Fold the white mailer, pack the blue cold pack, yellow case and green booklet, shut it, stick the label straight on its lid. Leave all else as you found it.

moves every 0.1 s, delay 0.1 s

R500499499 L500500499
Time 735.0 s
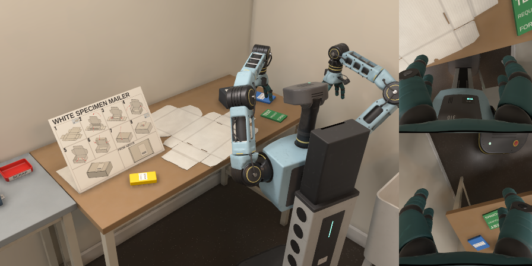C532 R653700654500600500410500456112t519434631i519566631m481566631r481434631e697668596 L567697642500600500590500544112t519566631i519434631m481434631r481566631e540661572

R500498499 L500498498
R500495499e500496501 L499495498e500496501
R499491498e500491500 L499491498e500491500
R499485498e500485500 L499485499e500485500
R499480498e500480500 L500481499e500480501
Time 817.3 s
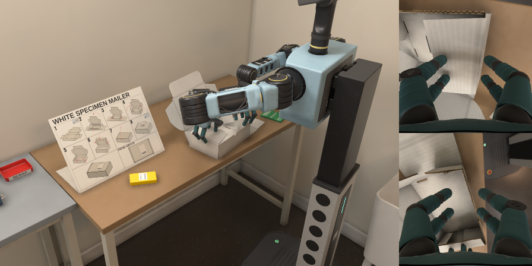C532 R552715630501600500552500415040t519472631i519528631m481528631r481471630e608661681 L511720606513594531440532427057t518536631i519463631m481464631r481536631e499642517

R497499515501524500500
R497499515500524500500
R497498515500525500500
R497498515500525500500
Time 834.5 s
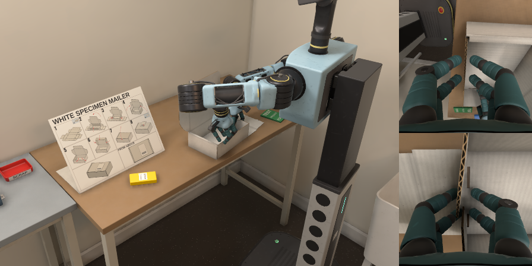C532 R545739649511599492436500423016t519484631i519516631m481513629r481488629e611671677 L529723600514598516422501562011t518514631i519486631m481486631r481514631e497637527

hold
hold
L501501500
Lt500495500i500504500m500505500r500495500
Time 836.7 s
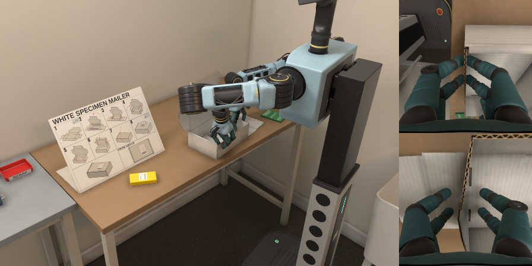C532 R546733650508599493436500423043t519470631i519530631m481530631r481471631e613669679 L530729600514598516423500564000t518506630i519494630m481494630r481506630e497640529

R524460527502501510500t500477500i500523500m500523500r500476500
R535476541497501510500t500467500i500534500m500534500r500466500
R542488550495500510500t500476501i500525501m500526500
R545497553494500509500t500486500i500518500m500518499r500483499
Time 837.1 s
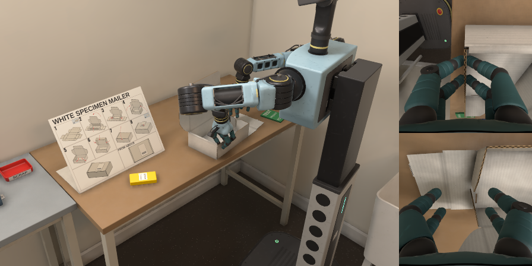C532 R552718657496600497436495424083t519449632i519548632m481548632r481451632e625662687 L530729600514598516423500564000t518506630i519494630m481494630r481506630e497640529

R545503554494500507500t500494499i500508499
R545507554495500506500
R544509554496500505500
R544511553496500504500
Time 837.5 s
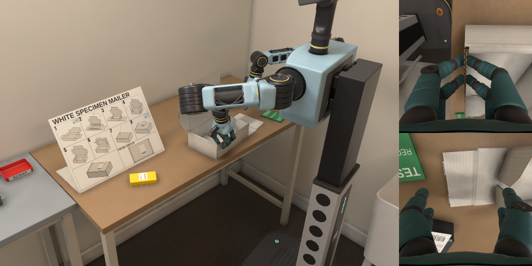C532 R566718674487599490437484424112t519434631i519566631m481566631r481435631e649656690 L530729600514598516423500564000t518506630i519494630m481494630r481506630e497640529

R543513551496501504500
R537517545
R529521534499501502500
R518520522500500501500
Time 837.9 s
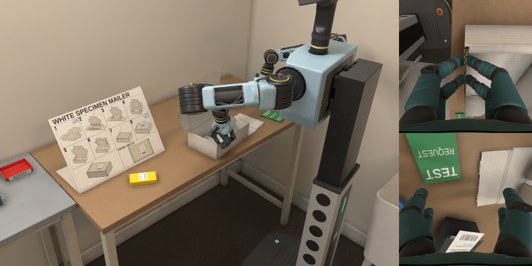C532 R580723691482597485437477425112t519434631i519566631m481566631r481434631e663649688 L530729600513598516423500564000t518506630i519494630m481494630r481506630e497640529

hold
R504506504
hold
hold
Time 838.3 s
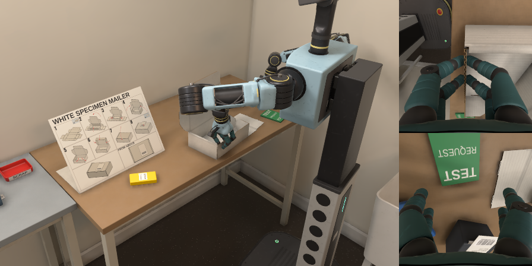C532 R585728697480597485438476426112t519434631i519566631m481566631r481434631e665648687 L530729600514598516423500564000t518506630i519494630m481494630r481506630e497640529

hold
R502500504497500502500 L498501498504500497500
R504501508495499504500 L497498496508500494500
R504501508495500505500 L495496493511500491500
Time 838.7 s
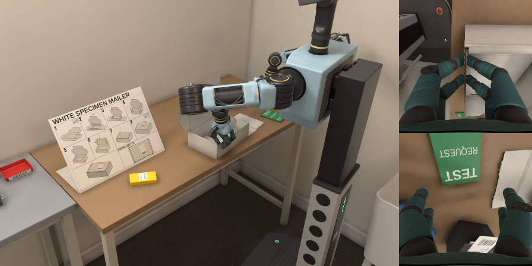C532 R585728698480597484438474426112t519434631i519566631m481567631r481434631e665648687 L529729600515597518423500564000t518506630i519494630m481494630r481506630e497640528

R502501503497500503500 L494495491512500490500
R501500499 L494495490513500489500
R499499497 L494496491513500490500
R494499491 L496497493510500493500
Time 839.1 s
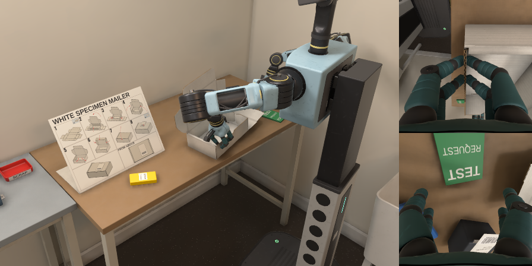C532 R586728699476595480439470427112t519434631i519566631m481567631r481434631e666648687 L528727598525592529423501564000t518506630i519494630m481494630r481506630e498641517

R488498484
R484497478
R482497477
R483498478
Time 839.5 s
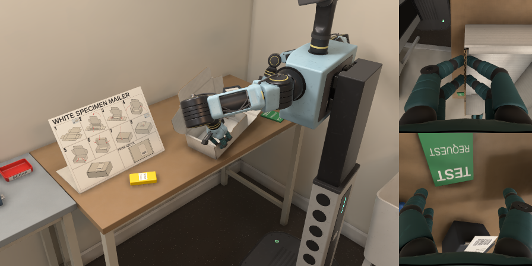C532 R582728694477595480439470427112t519434631i519566631m481566631r481434631e665649687 L527726597529589535423500564000t518506630i519494630m481494630r481506630e500641511

R485499480e489504503 Lt500477486m500535472
R487499482 L501501500500500500500
R489499485 L501502500498500501500
R492499489 L503503502496500502500
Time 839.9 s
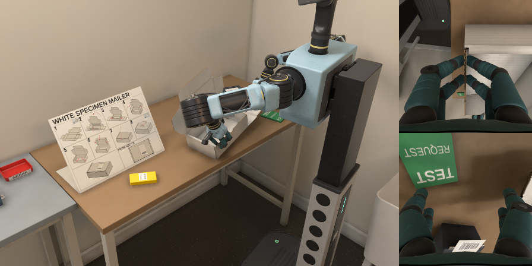C532 R577728688477595480439470427112t519434631i519566631m481566631r481434631e662651688 L527726597529589535423500564000t518506630i519494630m481494630r481506630e500641511

R495499493 L504504503494500504500
R497498494 L505505504493500506500e494498523
R496498494 L505505504492500507500e493495525
R495498492 L505506504492500507500
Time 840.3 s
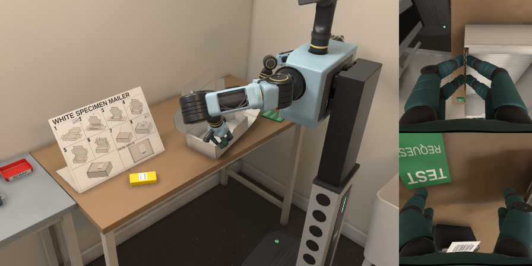C532 R575727686477595480439470427112t519434631i519566631m481566631r481434631e660651688 L528727598524593529423500564000t518506630i519494630m481494630r481506630e499641516

R493498490 L505507505492500507500
R491498488 L505508505491500507500
R489497486t500502500i500499500m500499500r500501500 L504509504492500506500
R488494484499500502500t500505502i500493502m500492502r500508502 L503508503494500505500
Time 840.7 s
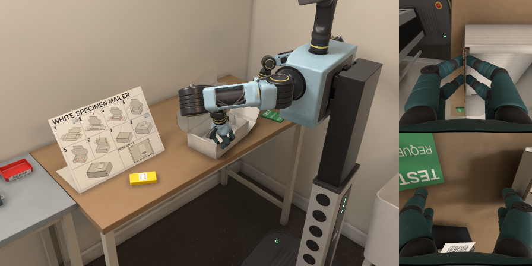C532 R573727683477595480439470427112t519434631i519565631m481566632r481434631e659652689 L529729600516597519423500564000t518506630i519494630m481494630r481506630e497639525

R488489484499500503500t500512503i500483504m500482504r500518504
R488486484498500504500t500521505i500468505m500468505r500532505 Lt500476484m500535473
R488485485498501504500t500522503i500466502m500466502r500534502
R487486483498501504500t500523500i500465497m500464497r500536497
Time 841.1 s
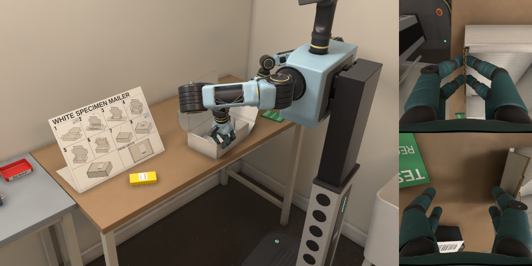C532 R569724678474594479440467427078t519449635i519544636m481545636r481455636e657653689 L530729600513598516423500564000t518506630i519494630m481494630r481506630e497639529

R486488482498501504500t500516498m500476495
R484490480497500504500t500497496i500514495m500511495r500489495
R483492479497500503500t500495496i500524495m500518497r500482497
R483493479497500502500t500483497i500541494m500531498r500470498
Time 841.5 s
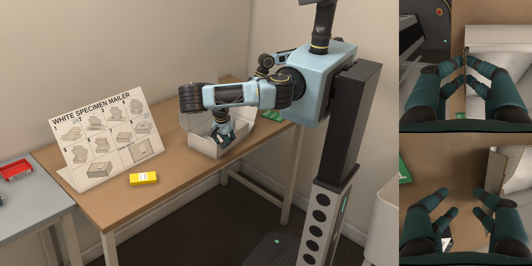C532 R564719672469592477441462429045t519463633i519524633m481526633r481474633e656654689 L530729600513598516423500564000t518506630i519494630m481494630r481506630e496639529

R484494479498500502500t500502499i500519496m500506499r500494499
R485495480t500493500i500523495m500511500r500489500
R485496481499500501500t500498500m500504500r500495500
R486496482499500501500i500512498
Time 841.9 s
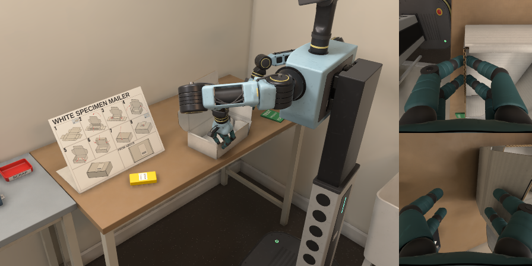C532 R558718665468591475442460430080t519456631i519553628m481543632r481457632e652656689 L530729600513598516423500564000t518506630i519494630m481494630r481506630e496639529

R487497483499500501500t500500499i500498502m500501500r500500499
R489497485t500505500i500483504m500493500r500508500
R490497487500500502500t500512500i500471503m500482499r500519499
R490497488501501501500t500521498i500461498m500469495r500531495
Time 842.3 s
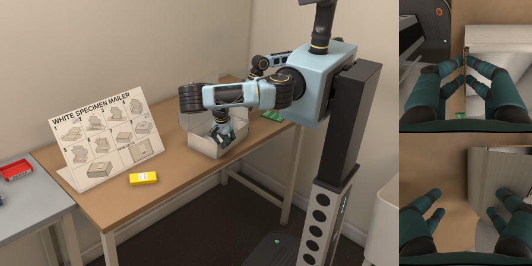C532 R554717660467591474442458430077t519456631i519550630m481543632r481457631e647659689 L530729600513598516423500564000t518506630i519494630m481494630r481506630e496639529

R490498488t500523496i500462493m500467492r500533492
R490499486t500496500i500506501m500508500r500492500
R489500485501500500500t500492502i500517503m500515503r500485503
R487501483502500499500t500488502i500526504m500520503r500480504
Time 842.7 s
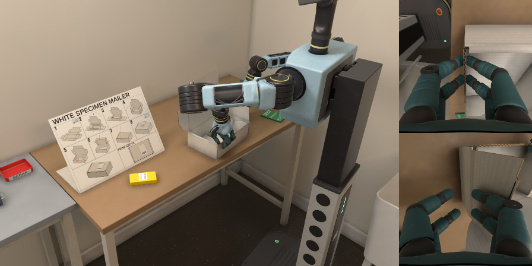C532 R551716656466591475442459430035t519471630i519522629m481522629r481478629e644660689 L530729600513598516423500564000t518506630i519494630m481494630r481506630e496639529

R485503481504500498500t500498501i500517501m500507501r500492501
R482509477506500495500t500499500i500517500m500503500r500496500
R481514476508500494500i500516500e460510492
R485513482507500495500i500513500r500499500
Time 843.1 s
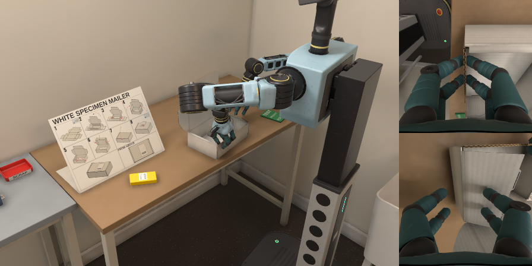C532 R546718650469593479441464428057t519464631i519537631m481535631r481465631e636663688 L530729600513598516423500564000t518506630i519494630m481494630r481506630e496639529

R492508490
Ri500503500
Ri500499500
Ri500497500
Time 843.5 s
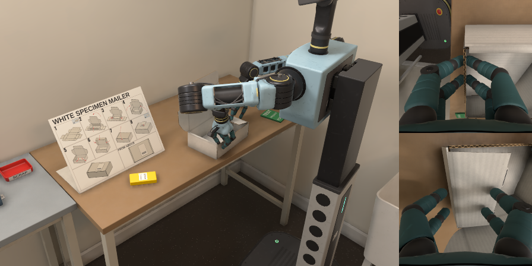C532 R543720647472595483439469427066t519464631i519546631m481536631r481464631e628665686 L530729600513598516423500564000t518506630i519494630m481494630r481506630e497639529

Ri500495500
R498504500503501501500i500493500
R493510501509502505500i500492500
R490514501515503507500i500495500r500501500
R491516501519504509500i500495500
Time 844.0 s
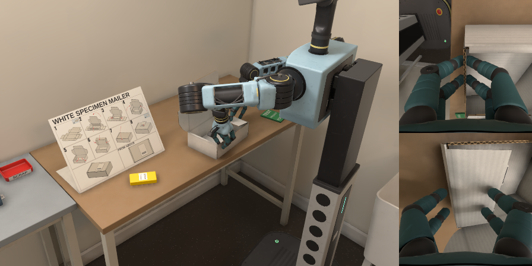C532 R542722647470595488439471426061t519464631i519541631m481536631r481464631e628666686 L530729600513598516423500564000t518506630i519494630m481494630r481506630e496639529

R493515501521504509500t500501500i500495500m500499500
R496515501521504508500i500495500r500501500
R497514500522503507500t500503500i500495500m500497500r500503500
R498513501522502506500i500495500
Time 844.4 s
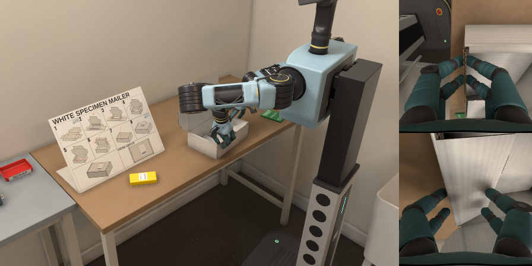C532 R539727648461591511438483423057t519465631i519538631m481535631r481465631e625669683 L530729600513598516423500564000t518506630i519494630m481494630r481506630e496639529

R498512501522502506500m500496499r500504499
R499512501521501506500t500505499i500491500m500492499r500508499 Lt500477485
R499511501521501505500t500506499i500490500m500491499r500509499
R500510501520500504500t500506499i500490499m500492499r500508499
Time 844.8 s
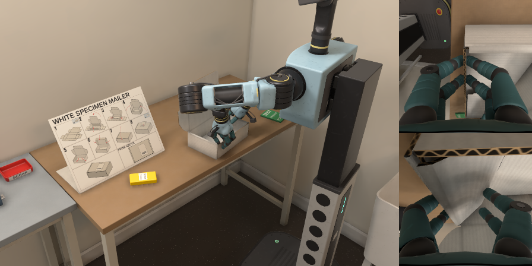C532 R538731649456583533438498422048t519469631i519533631m481530631r481470630e621673679 L530729600513598516423500564000t518506630i519494630m481494630r481506630e496639530

R500508501518500503500t500505499i500491499m500493499r500508499
R500507501515499501500t500505500m500494499r500509499
R501506502512499500500t500505499i500493499m500494499r500511498
R501505502510499500500i500494499m500495498r500512497
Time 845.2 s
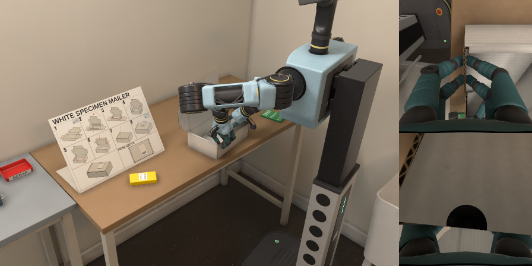C532 R538733649453574549437511423036t519474630i519526630m481522630r481472630e617676676 L530729600513598516423500564000t518506630i519494630m481494630r481506630e497639530

R501504502507499500500t500504499i500493499m500495499r500513497
R501502502i500493499m500495499r500513497
R502500503t500504499i500493498m500495498r500514496
R502499503i500492498m500495498r500515495
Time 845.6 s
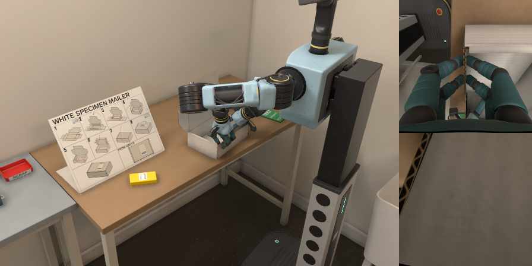C532 R539734650452570554438517423029t519478629i519523630m481516628r481476630e616677674 L530729600513598516423500564000t518506630i519494630m481494630r481506630e497639529

R503499503t500510498i500484496m500490497r500519495
R503498503t500510498i500483495m500490497r500519494
Ri500481494m500491497r500519494
Rt500507498i500478492m500493498r500520493
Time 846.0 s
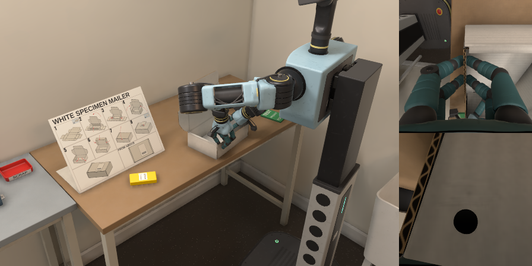C532 R539733651453570554438517423023t519484628i519524630m481509626r481480630e617677675 L530729600513598516423500564000t518506630i519494630m481494630r481506630e497639529

Rt500507497i500476491m500492497r500520492
Rt500507497m500491496r500521491
Rt500508497i500475490m500490496r500522491
Rt500509497i500476490m500490495r500523490
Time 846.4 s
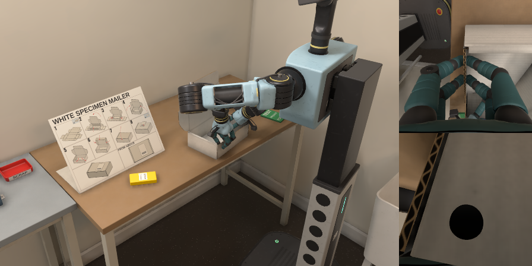C532 R540733651453570554438517423019t519485628i519520630m481508626r481481630e617676675 L530729600513598516423500564000t518506630i519494630m481494630r481506630e496639529

Rt500509496m500489495r500524489
Rt500509496m500489494r500525488
Rt500509496m500488494r500524488
Rt500509496i500488494m500488493r500524487
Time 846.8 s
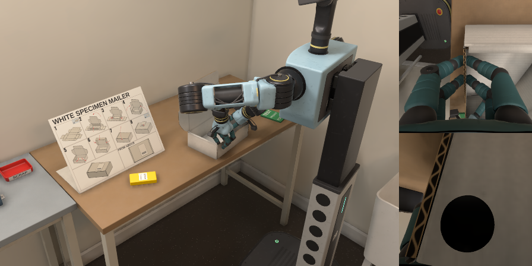C532 R540733652453570554438517424005t519488627i519509626m481505625r481485629e617676675 L530729600513598516423500564000t518506630i519494630m481494630r481506630e496639529

Rm500487493r500525487
Rt500510496i500487494m500486492r500526486
R500501498499500500500t500509496i500489495m500488493r500524487
R501504499497499502500t500505498i500494498m500493497r500519491
R501508500495499503500t500502499i500498499m500497498r500515493
R502511500494499504500t500501500i500501501m500499500r500512495
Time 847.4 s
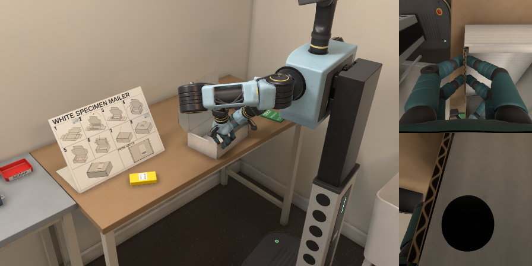C532 R540733652452570553438515423005t519489627i519510627m481506625r481485629e617676676 L529729601513598516423500564000t518506630i519494630m481494630r481506630e496639529

R502514501494500504500t500499500i500503501r500510496
R501515502493500505500i500504502m500499500r500508497
R501514502494499504500t500499501r500506498
R501513503t500499501i500499500m500502501
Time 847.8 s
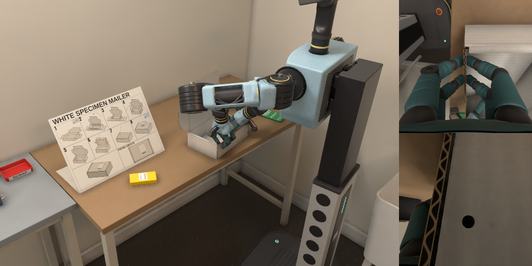C532 R540736652449571548437507423010t519486628i519513628m481508626r481486628e621676677 L529729600513598516423500564000t518506630i519494630m481494630r481506630e497639530

Rr500505498e503500502
Rt500505499i500494498m500497500r500510497
Rt500503500i500498500m500498500r500505499
Rt500499500i500502501m500499499r500499500
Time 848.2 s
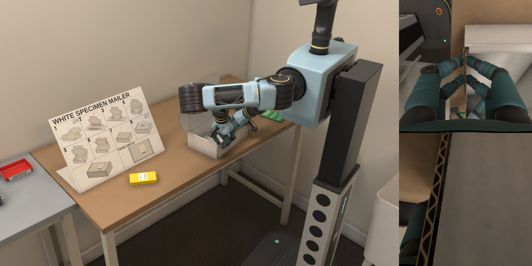C532 R540737652450574546437505423008t519486629i519510627m481508627r481485628e621676677 L530729600513598516423500564000t518506630i519494630m481494630r481506630e496640530

Rt500498500i500505501m500501499r500498500
hold
hold
hold
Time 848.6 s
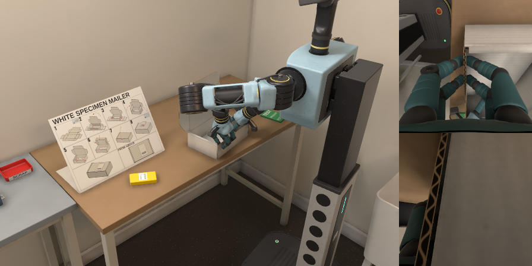C532 R540737652450574545437505422014t519484629i519514628m481509626r481483629e621676678 L530729601513598516423500564000t518506630i519494630m481494630r481506630e496640530

R501505505t500486501i500513502m500516503r500487501
R501501505t500480501i500516502m500520504r500481501
R501496505t500484501i500517502m500520504r500484502
R500492504t500493501i500515502m500513502r500492501
R502488502498499502500t500497501i500510501m500510501r500496501
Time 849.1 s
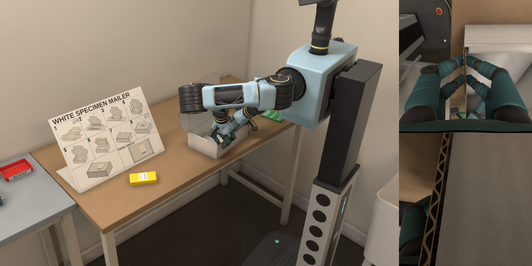C532 R540736652450573546437505422043t519468630i519527630m481525630r481469630e621676678 L530729601513598516423500564000t518506630i519494630m481494630r481506630e496640530

R505487498491499497500i500505501
R507487496485500492500t500498500i500502500m500505500r500497500
R506487495481500489500r500498500
R504486495480499487500m500502500
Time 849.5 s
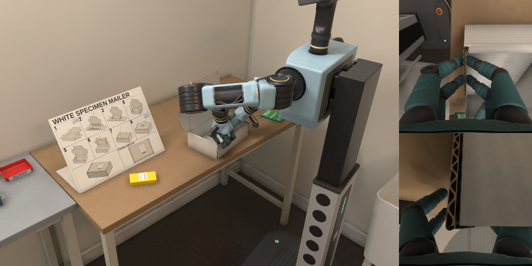C532 R541733652451578540438501422055t519465631i519536631m481534631r481465631e624673680 L530729601513598516423500564000t518506630i519494630m481494630r481506630e496640530

R502485495479499486500
R500484495479498486500 Lt500477486i500535473r500465473
R499484495479498486500
R499487495483498488500
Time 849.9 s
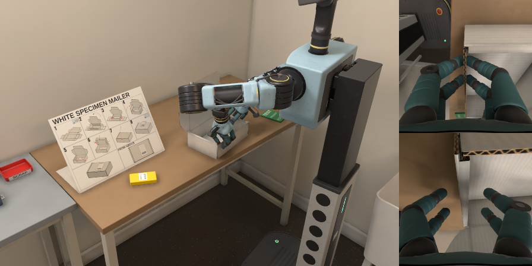C532 R543728650464591520438492422056t519464631i519536631m481535631r481464631e624669683 L530729601513598516423500564000t518506630i519494630m481494630r481506630e497640529

R499492497e495491503
R500496498
hold
hold
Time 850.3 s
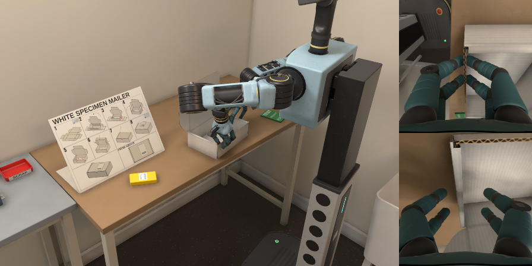C532 R542725649473596505438487423056t519464631i519536631m481536631r481464631e623666685 L530729601513598516423500564000t518506630i519494630m481494630r481506630e496639530

hold
R501491500 L501502499
R502481501 L499499500
R503470501 L493498504
